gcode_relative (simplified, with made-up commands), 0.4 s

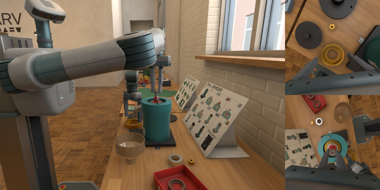R 571 8 266, 0 -1 -100, -92 39 0, 26. L 438 185 55, 0 0 -100, 65 -76 0, 126. Base. Camera 508 -823 449, -1 97 -24, 100 0 -2

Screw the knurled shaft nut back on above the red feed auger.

T1 G91 G1 X0.3 Y0.5 Z-9.5 A0.0 B0.0 C0.0 S16.4
